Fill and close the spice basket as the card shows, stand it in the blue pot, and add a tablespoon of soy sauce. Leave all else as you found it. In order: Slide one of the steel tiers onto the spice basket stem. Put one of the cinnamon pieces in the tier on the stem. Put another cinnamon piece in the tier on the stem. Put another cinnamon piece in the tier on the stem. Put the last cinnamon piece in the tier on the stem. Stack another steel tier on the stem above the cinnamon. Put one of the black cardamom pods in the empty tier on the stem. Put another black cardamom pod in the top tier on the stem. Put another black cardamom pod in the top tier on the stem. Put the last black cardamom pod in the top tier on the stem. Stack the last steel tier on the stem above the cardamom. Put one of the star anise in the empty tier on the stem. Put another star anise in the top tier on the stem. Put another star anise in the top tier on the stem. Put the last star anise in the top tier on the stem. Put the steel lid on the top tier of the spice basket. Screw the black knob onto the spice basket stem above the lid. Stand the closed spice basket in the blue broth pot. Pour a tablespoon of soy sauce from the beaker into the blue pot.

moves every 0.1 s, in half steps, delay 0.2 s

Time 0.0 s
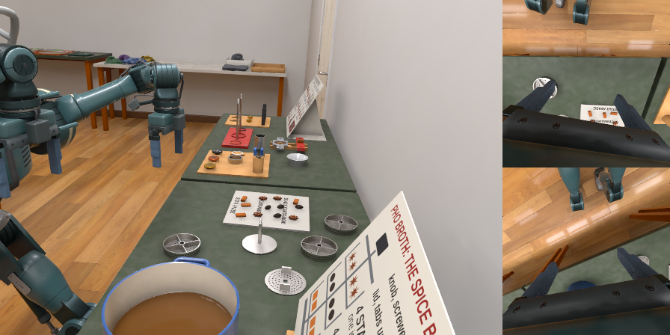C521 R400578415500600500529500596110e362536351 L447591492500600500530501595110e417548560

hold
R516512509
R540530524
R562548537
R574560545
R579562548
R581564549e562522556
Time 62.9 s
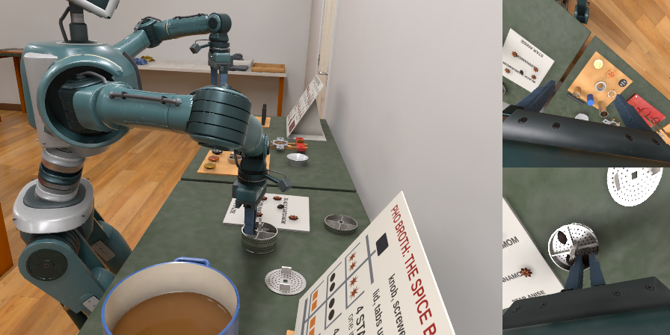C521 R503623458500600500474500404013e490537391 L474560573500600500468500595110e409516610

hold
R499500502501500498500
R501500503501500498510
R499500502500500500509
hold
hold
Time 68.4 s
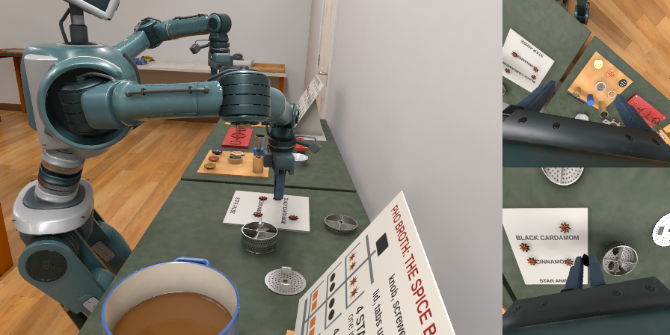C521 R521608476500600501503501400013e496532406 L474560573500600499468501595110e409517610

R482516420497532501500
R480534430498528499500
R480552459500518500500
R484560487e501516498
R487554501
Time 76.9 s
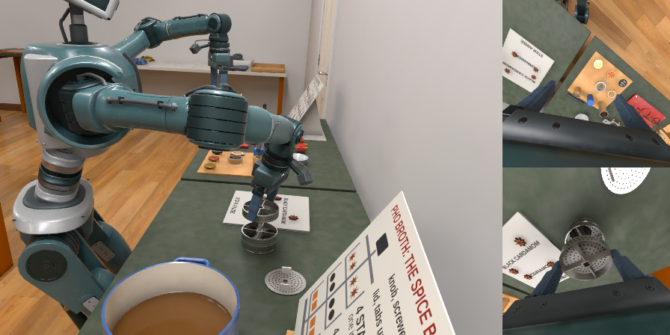C521 R509610461478597512455501411088e489537390 L474560573500600499468501595110e409516610

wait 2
R502512501
R502524501
R500526500
R500522500
R500524500
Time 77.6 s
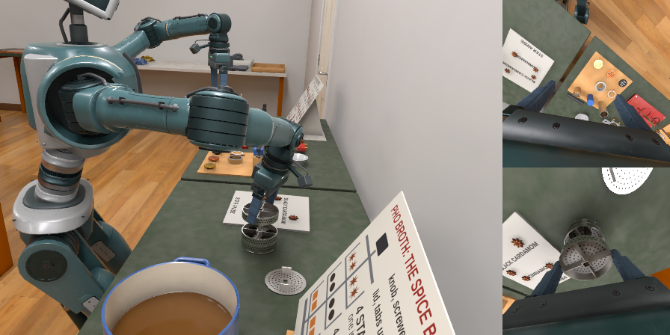C521 R509614461478597512455500411088e490538391 L474560573500600499468501595110e409516610

R500528500
R500528500
R500526500
R500516500
hold
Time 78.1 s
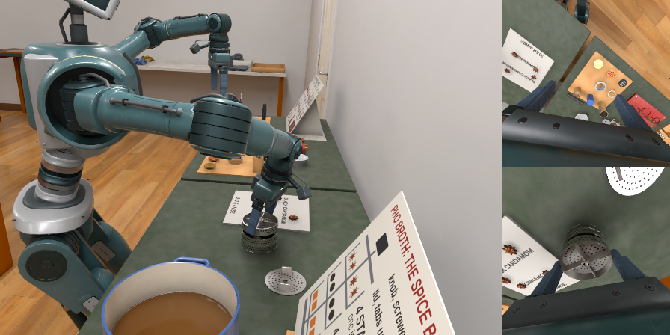C521 R509620461478597512455500411088e490541392 L474560573500600499468501595110e409516610

hold
R500502500500502500515
hold
hold
hold
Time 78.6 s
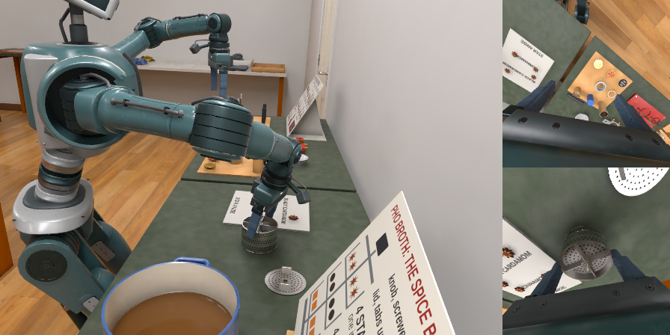C521 R509622461478597512454500411097e491542392 L474560573500600499468501595110e409516610

R500482500
R500454500
R512436514499500497460
R530440537496504494460
R548462560494508489460
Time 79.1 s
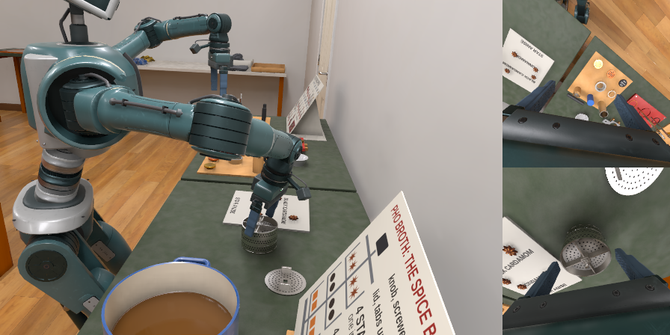C521 R509616461479597512454501411103e490539391 L474560573500600499468501595110e409516610

R560494573493510486460e537482581
R562520579491510485460
R561538576491510485463
R557548570493508486500
R553554564493508486500
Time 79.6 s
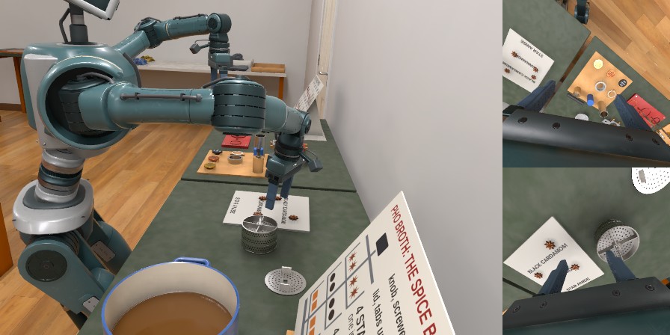C521 R523612478490599506447500415062e499536413 L474560573500600500468500595110e409516610

R543550553494506489500
R530540537495506491500
R517524520
R508510508
hold
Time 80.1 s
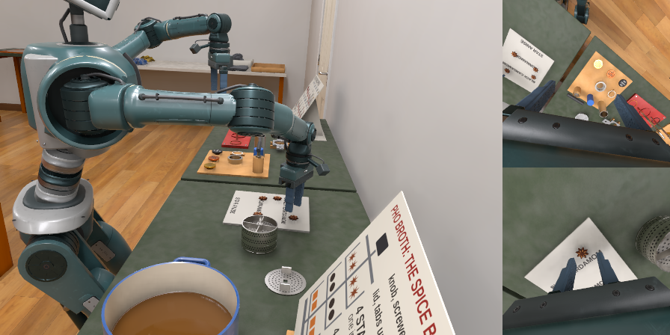C521 R535623492500600501442500419038e502543431 L474560573500600500468500595110e409516610

hold
R500500500
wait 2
R497516501498500499500
R496532500498498499500
R497534501
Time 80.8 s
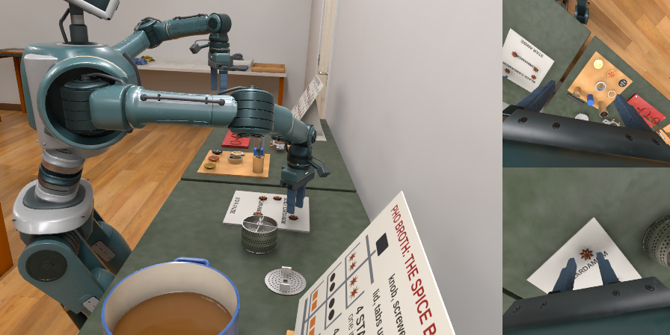C521 R535625493500600500442501419038e502544432 L474559573500600499468501595110e409516610

R500526500
R500514500
hold
hold
R500500500500500500481
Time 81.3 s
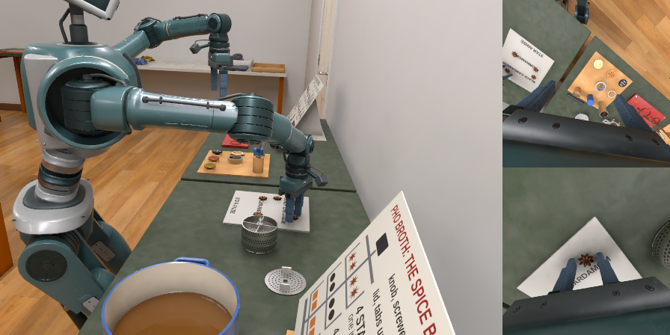C521 R535631493500600500443500418038e502547433 L474560573500600499468501595110e409516610

hold
R500502500
hold
hold
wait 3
R499470497
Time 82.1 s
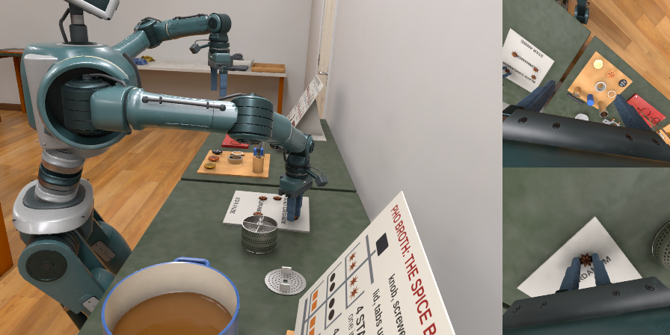C521 R535631493500600500443500418023e502547433 L474560573500600499468501595110e409516610

R495438491500498500500
R486420472500490500500
R473422451499482502500
R465432435499478502500
R457444423500474500500
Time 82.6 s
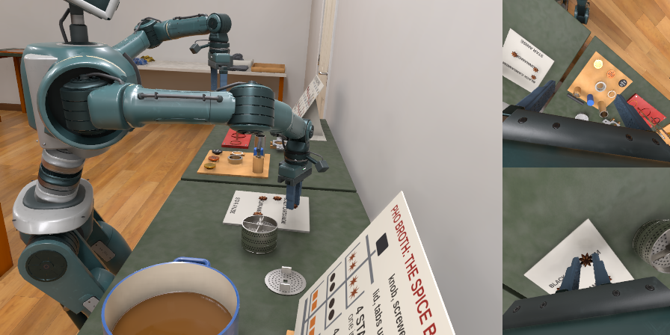C521 R532616487501600500448500414023e501538423 L474560573500600499468501595110e409516610

R452462414500472500500
R450482413499470502500e467482410
R454516430499476502500
R461544453499484502500
R473554477497492501500
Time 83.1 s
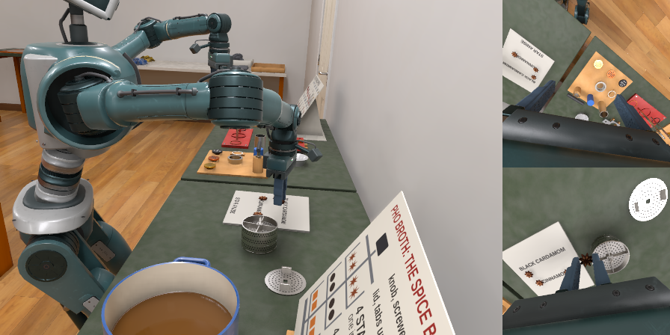C521 R519609467501600501471501404023e494532400 L474559573500600499468501595110e409516610

R485544494
R495524502500498500500
R499508502
hold
hold
